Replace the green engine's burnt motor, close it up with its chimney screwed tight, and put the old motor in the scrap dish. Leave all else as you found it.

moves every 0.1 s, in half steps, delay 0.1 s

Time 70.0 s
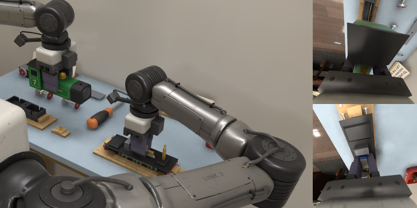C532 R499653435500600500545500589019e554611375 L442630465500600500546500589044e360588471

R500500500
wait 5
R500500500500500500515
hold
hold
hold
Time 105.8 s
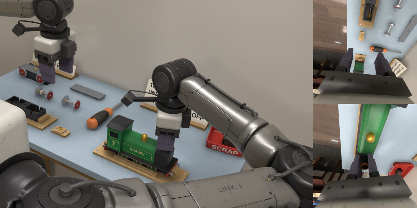C532 R513643427500600501529499596019e562606362 L441623464500600500545500589058e361586471

R500500500500542500500
hold
hold
R500500500500500500510
R500500500500500500509
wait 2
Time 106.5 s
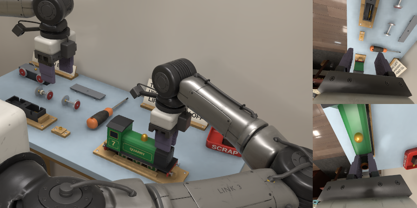C532 R513643427500600501546499589019e562606362 L441623464500600500545500589058e361586471

hold
hold
R500500500500492500500
R500500500500452500500
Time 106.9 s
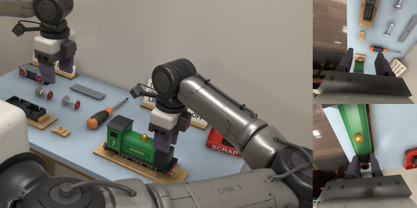C532 R513643427500600501546499589028e562606362 L441623464500600500545500589058e361586471

R500500500500410500500e502490498
R500500500500390500500
R500500500500386500500
R500500500500386500500
